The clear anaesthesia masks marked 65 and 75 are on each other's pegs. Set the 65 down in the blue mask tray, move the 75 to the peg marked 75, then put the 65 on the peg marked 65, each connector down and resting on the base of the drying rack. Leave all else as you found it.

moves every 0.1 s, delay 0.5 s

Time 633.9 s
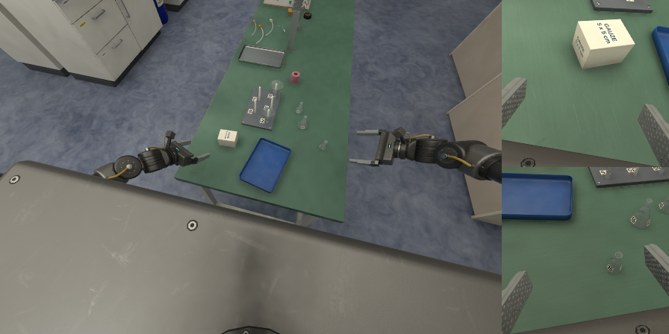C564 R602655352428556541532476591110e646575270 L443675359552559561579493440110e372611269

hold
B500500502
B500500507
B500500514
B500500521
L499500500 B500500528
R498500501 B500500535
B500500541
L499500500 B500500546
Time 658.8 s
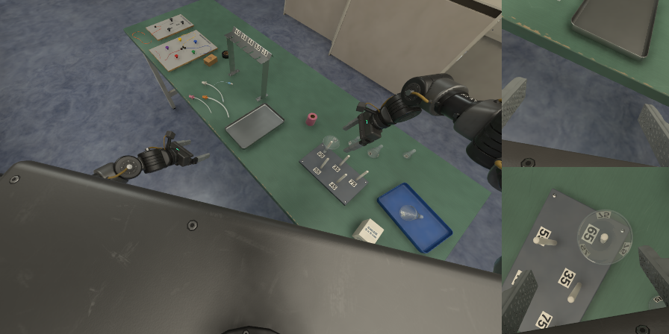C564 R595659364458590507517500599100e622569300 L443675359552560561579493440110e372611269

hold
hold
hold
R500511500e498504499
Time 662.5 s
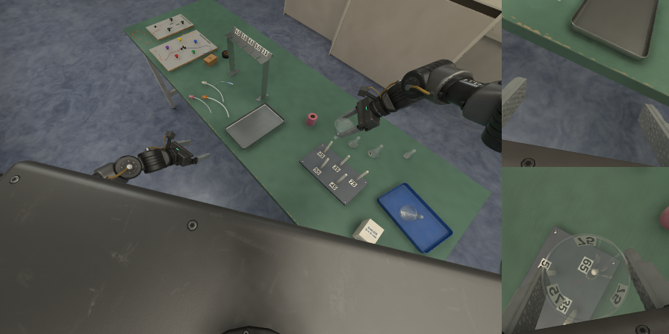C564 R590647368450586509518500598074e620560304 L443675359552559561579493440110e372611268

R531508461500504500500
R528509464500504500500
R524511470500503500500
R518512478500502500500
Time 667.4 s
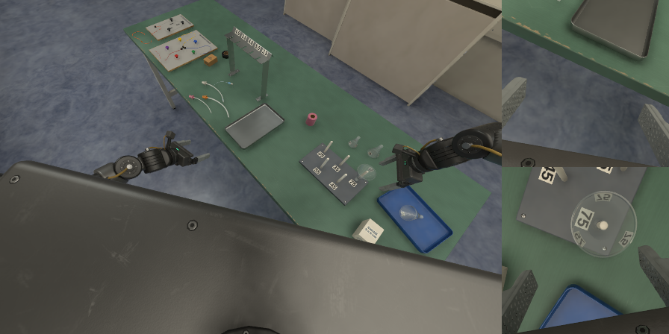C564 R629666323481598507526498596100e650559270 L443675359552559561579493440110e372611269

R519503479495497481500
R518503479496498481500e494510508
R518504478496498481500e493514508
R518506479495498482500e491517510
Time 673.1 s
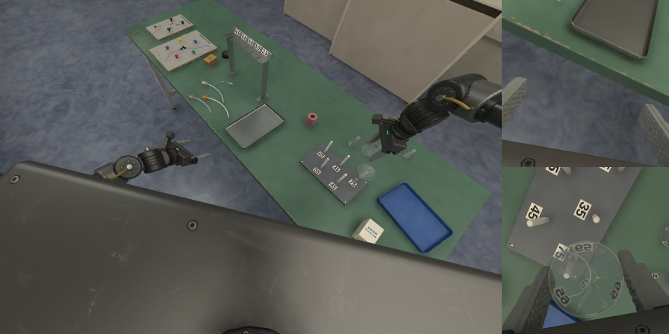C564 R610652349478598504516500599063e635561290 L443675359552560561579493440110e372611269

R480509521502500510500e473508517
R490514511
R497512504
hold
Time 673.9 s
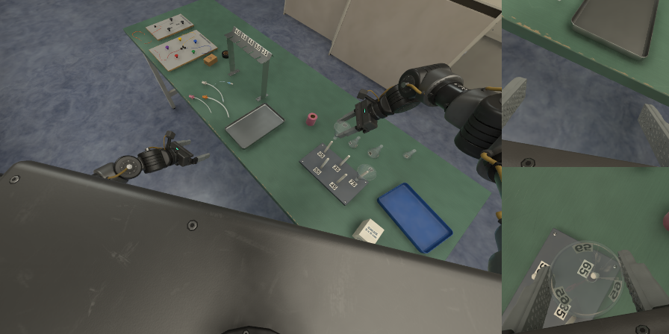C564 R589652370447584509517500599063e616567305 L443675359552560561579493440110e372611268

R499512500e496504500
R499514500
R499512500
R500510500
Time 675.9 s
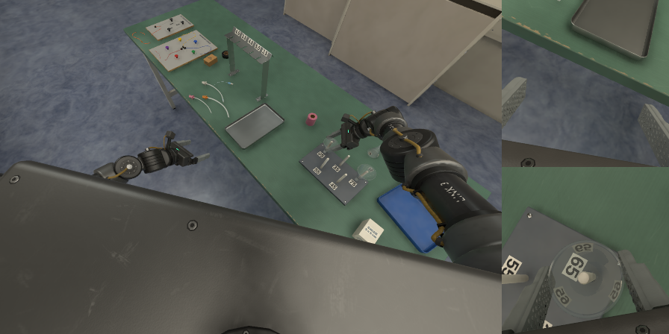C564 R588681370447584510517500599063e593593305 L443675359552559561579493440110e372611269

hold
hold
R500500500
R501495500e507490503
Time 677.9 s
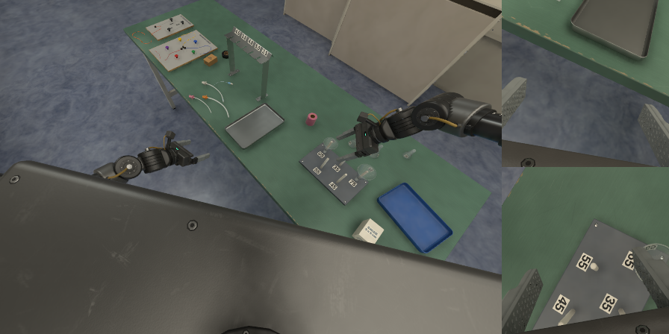C564 R584652345447584510517499599089e639561286 L443675359552559561579493440110e372611269

hold
hold
hold
hold
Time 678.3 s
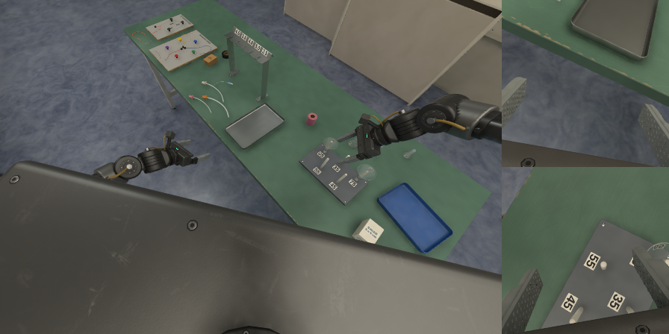C564 R584651343447584510517499599089e640560285 L443675359552559561579493440110e372611269

hold
hold
hold
hold
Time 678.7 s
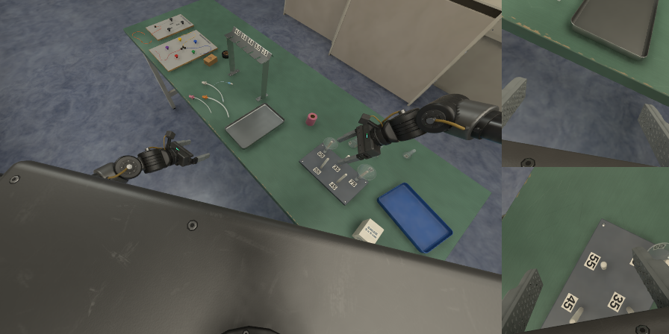C564 R584651343447584510517500599089e640560285 L443675359552559561579493440110e372611269

hold
hold
hold
hold
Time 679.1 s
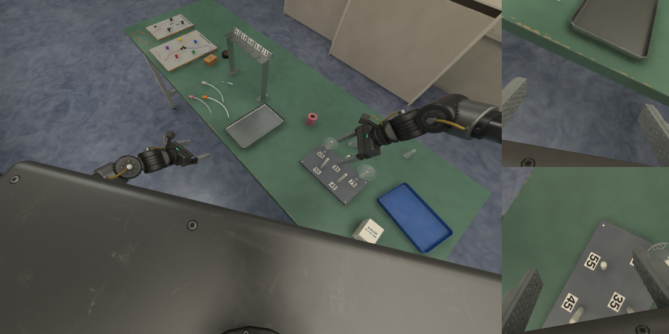C564 R584651343447584510517500599089e640560285 L443675359552560561579493440110e372611269

done
